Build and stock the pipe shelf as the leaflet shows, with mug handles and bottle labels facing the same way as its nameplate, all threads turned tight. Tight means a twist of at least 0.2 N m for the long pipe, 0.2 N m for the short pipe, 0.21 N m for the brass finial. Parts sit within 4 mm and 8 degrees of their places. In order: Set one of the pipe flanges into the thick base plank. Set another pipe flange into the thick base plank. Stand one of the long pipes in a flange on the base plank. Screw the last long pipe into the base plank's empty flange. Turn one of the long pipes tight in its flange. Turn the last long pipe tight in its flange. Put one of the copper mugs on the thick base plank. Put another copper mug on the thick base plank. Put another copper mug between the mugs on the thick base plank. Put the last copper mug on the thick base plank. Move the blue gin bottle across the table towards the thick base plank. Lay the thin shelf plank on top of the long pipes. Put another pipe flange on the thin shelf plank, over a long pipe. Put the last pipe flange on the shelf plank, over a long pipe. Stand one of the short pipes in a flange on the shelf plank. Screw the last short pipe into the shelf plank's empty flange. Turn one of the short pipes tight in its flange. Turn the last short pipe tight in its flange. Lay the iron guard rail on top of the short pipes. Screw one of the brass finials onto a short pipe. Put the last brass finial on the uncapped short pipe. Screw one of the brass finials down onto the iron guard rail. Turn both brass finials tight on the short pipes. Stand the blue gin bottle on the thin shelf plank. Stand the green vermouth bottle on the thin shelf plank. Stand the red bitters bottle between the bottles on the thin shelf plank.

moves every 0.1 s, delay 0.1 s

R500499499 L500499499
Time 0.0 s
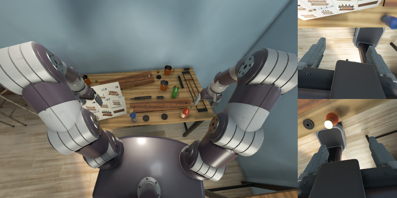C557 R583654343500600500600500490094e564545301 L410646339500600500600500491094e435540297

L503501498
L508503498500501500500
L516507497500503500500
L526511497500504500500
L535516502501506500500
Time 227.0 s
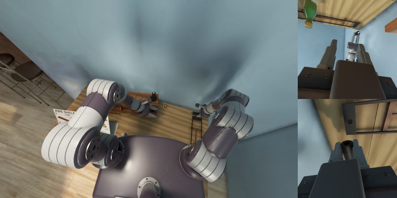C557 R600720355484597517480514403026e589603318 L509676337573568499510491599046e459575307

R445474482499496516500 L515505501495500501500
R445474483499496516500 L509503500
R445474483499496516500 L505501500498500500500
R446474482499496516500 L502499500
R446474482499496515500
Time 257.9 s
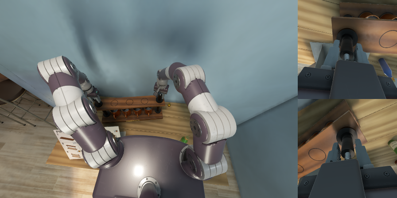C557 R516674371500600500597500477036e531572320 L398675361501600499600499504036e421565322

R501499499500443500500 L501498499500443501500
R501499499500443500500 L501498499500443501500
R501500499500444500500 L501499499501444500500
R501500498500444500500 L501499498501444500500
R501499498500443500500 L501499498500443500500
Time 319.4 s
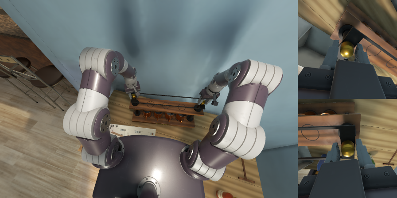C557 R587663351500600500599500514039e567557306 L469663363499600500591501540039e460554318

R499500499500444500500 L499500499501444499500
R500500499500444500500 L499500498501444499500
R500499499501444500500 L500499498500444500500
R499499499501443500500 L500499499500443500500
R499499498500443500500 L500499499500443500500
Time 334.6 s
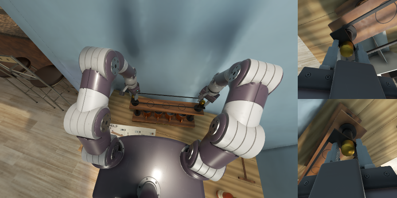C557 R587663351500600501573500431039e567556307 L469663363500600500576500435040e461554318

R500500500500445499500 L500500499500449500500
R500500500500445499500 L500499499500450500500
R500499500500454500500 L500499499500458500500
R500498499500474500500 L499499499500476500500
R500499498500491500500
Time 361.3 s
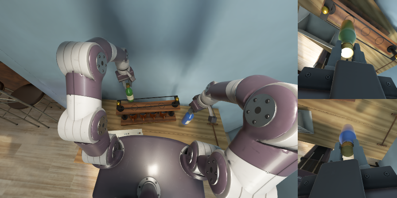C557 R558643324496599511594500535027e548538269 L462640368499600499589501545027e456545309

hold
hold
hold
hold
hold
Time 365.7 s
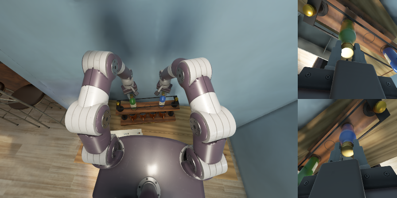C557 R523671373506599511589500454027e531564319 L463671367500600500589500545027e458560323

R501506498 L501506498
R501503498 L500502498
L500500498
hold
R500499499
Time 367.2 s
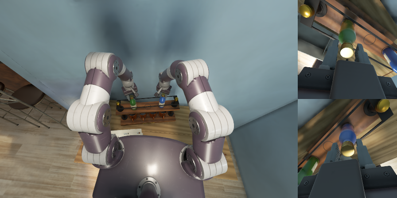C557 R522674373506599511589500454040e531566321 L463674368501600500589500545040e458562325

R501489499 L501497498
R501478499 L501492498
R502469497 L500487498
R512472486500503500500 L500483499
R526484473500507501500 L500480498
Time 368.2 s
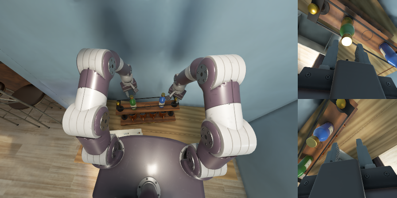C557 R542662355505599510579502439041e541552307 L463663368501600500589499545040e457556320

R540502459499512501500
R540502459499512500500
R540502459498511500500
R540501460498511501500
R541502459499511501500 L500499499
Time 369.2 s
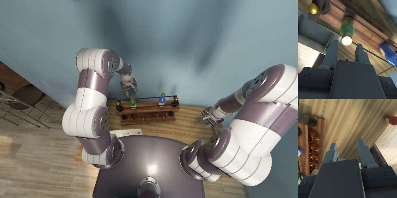C557 R584665314503600507548505412046e563545287 L463662368501600500589500545040e457555319

R540502459498512500500
R540503459498512500500
R540504458498511500500
R540507459498511500500
R539511459498512500506
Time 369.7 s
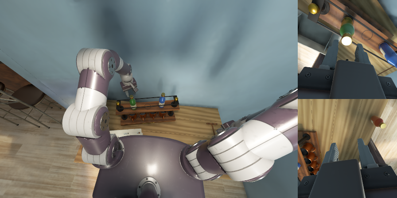C557 R605666294502600505530504405046e575546278 L463662368501600500589500545040e457555320

R538517460498512500500
R536522462498512500500
R534527464498512500500
R532531467498512499500
R531533468498511499500
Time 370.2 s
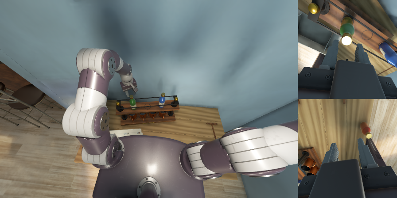C557 R624677276501600503508503400046e592556270 L463662368500600500589500545040e457555320

R531535467499511500500
R530534468499511500500
R530535468498512499500
R530534468498512499500
R529533469499511499500
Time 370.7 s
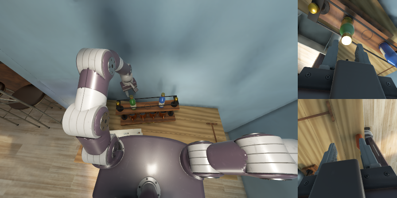C557 R640696260500600501488501401052e608574261 L463662368500600500589500545040e457555320

R526530472499510499500
R521525476499508499500
R516519482499506499500
R511513487499504499500
R506507493499502499500
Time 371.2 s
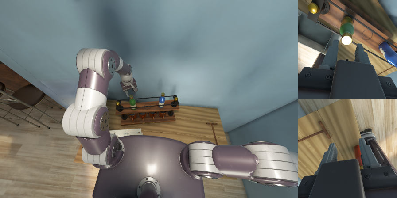C557 R652709248499600500473500404052e616591253 L463662368500600500589500545040e456555320

hold
hold
hold
hold
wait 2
L498500500
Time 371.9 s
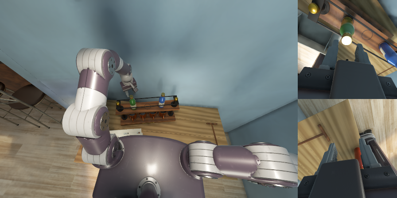C557 R653710247500600500472500404052e617594252 L463662368500600500589500545040e456555320

hold
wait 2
B500502500
B500511500
B500524500
R495497500 B500538500
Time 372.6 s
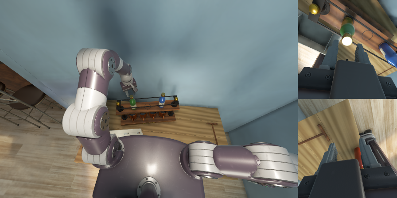C557 R652711247500600500472500404052e615594252 L462662368500600500589500545040e455555320

B500550500
B500558500
B500563501
B500563501
B500559500
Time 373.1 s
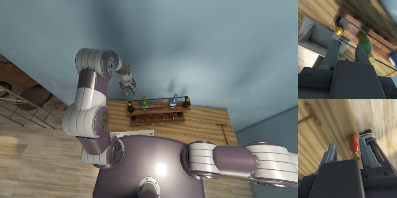C557 R653710247500600500472500404052e617593252 L462662368501600500589499545040e457556320

B500549500
B500539500
B500526500
B500511500
hold
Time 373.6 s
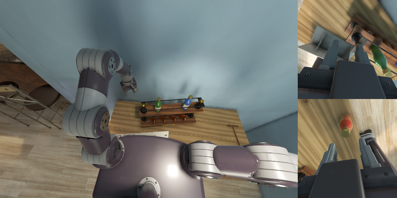C557 R654710247501600500472500404052e619594252 L464662368501600500589499545040e459555320

hold
hold
hold
hold
hold
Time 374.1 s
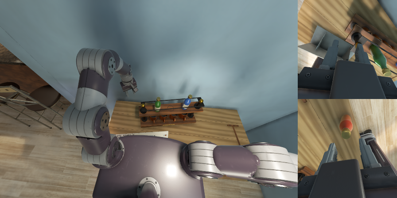C557 R653711247500600500472500404052e615594252 L462662368500600500589500545040e455555320

hold
hold
hold
hold
R499502500
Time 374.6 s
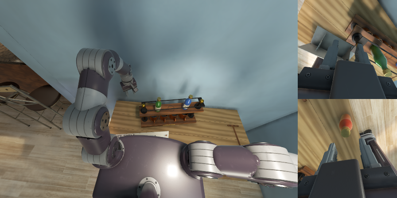C557 R653711247500600500472500404052e617594252 L463662368500600500589500545040e456555320

R500508500
R502517500
R504524501
R504529501500501500500
R502529500
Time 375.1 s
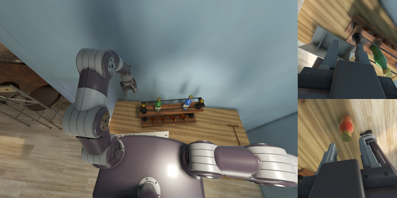C557 R655717248500600500472500404052e619601252 L463662368500600500589500545040e457555320

R500523500
R498516500
R498512500
R499509499
R499505499
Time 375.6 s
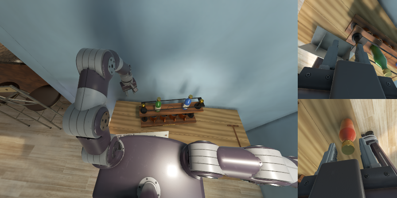C557 R655729248499600500471500404052e620612252 L463662368500600500589500545040e456555320

hold
hold
R499498500500500499463
hold
hold
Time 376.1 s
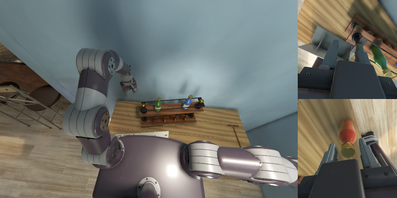C557 R655731248500600500472500404038e619613252 L463662368500600500589500545040e456555320

hold
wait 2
R499493499
R499486500
R499474500
R495463502500499500500
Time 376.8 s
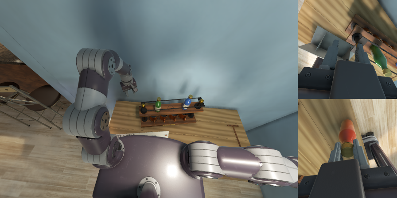C557 R655728248501600500471500404027e619611252 L463662368500600500589500545040e456555320

R488458507500495500500
R478458513500490501500
R471458518501487501500
R466458521501485501500
R464458523500484501500
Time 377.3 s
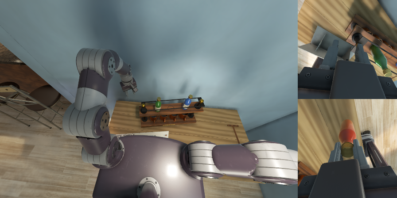C557 R647709253501600500483500401027e615589255 L463662368500600500589500545040e456555320

R465458522500485501500
R465458522500485501500
R464458522500484501500
R465458522500484501500
R464458522500484501500
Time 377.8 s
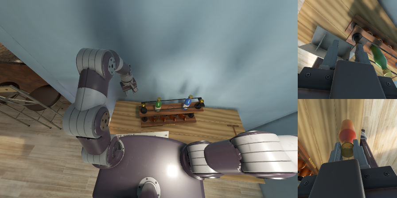C557 R630688264501600500511500401027e601566263 L463662368500600500589500545040e456555320

R464459523500484501500
R463460524501484501500
R462463527501484501500
R462468530500484500500
R461474534500484500500
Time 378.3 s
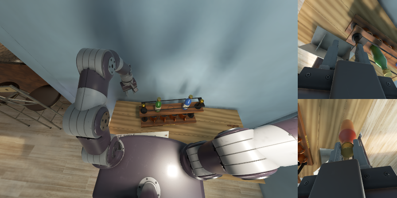C557 R611668277500600500539500408027e581548270 L463662368500600500589500545040e457555320

R461480537501484501500
R462485540501484501500
R462489541500484500500e480491515
R461490542500484501500
R462490542501485501500
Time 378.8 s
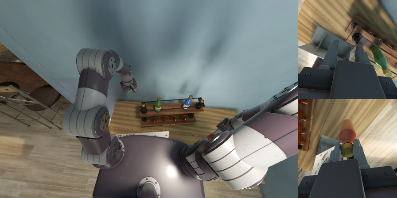C557 R592659297501600499563499423027e564541276 L463663368500600500589500545040e457556320

R462491542501485501500
R462490543501484500500
R461490542501484501500
R461491542502484501500
R462491543502485501500
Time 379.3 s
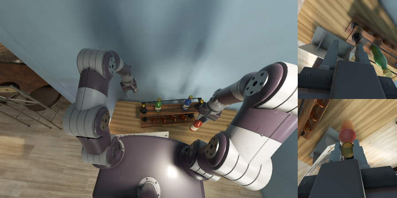C557 R572655319500600499582499443027e555540284 L463663368500600500589500545040e457556320

R463491543501485500500
R462490543501484500500
R462491543501484501500
R465491545501484501500
R471493547501484501500
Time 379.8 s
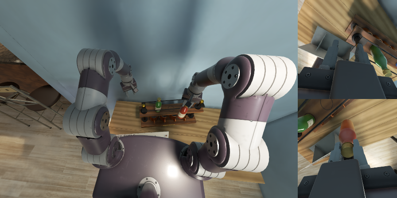C557 R553651342500600499595500468027e548543295 L463663368500600500589500545040e457556320

R482495546501486500500
R492497542501488500500
R498498531502492500500
R500498518502495501500
R500497507
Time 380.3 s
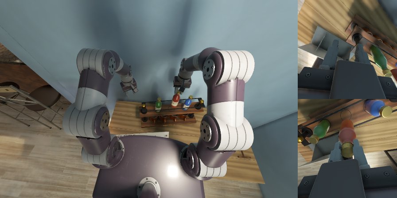C557 R544650363500600499600500491027e545550308 L463663367500600500589500545040e457556319

R500497501
hold
hold
R500503500500500499500e499507501 Le500505498
R499509500
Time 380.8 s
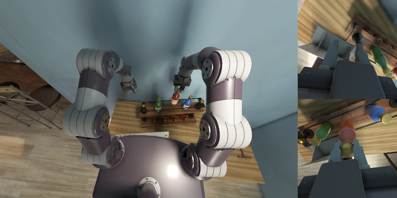C557 R544649366499600500600501493027e545551310 L463663368500600500589500545040e457556320

R499518499
R500524499501500500500
R500529498
R500529498
R500528498
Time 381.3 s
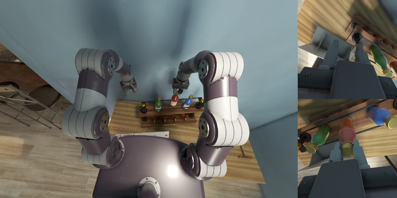C557 R544659366500600501600500493027e545555313 L463661368500600500589500545040e457555319

R500525498
R500518498
R500512499
R500508499
R500506498
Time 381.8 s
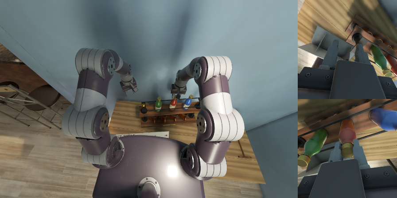C557 R544671366500600501600500493027e545562319 L463661367500600500589500545040e457555318

R500503498
hold
hold
R500498499
hold
hold
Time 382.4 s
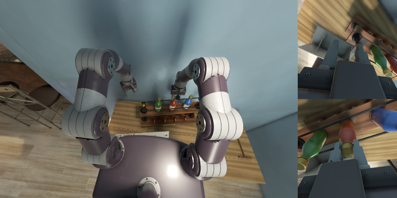C557 R544673366500600501600500493027e545563320 L463661368500600500589500545040e457555319

hold
R500499498500500500513 L500499498500500500540
L500499498500500500540
L500499499500500500540
L500499499500500500522
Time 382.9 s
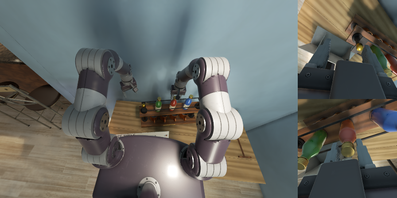C557 R544673366500600501600500493040e545563320 L463661368500600500589500545082e457555319

hold
hold
R500498499
R499494499
R499487499
R500477498
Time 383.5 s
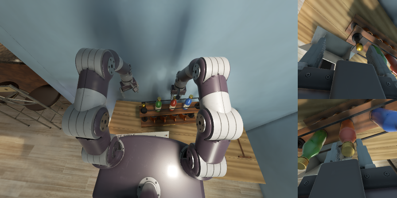C557 R544672366500600501600500493040e545563320 L463661368500600500589500545094e457555319

R500468498
R500461499
R500459499500500500521
R500462499
R500468499500500500537
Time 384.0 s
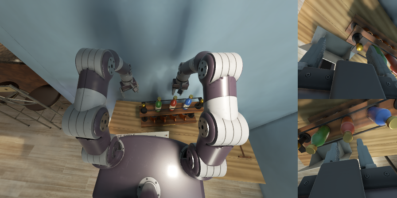C557 R544656366500600501600500493057e545554312 L463661368500600500589500545094e457555319

R500478499
R500487499
R500494499
hold
hold
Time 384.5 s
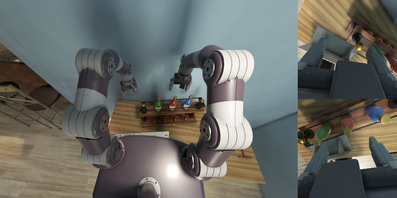C557 R544646366500600501600500493094e545549308 L463661368500600500589500545094e457555319

hold
hold
hold
R501499498 L501499498
hold
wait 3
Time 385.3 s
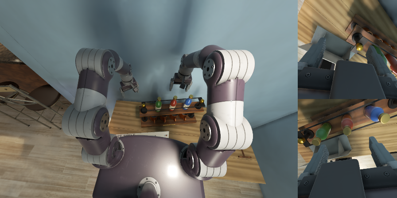C557 R544646366500600501600500493094e545549308 L463661367500600500589500545094e457555319

hold
hold
hold
hold
hold
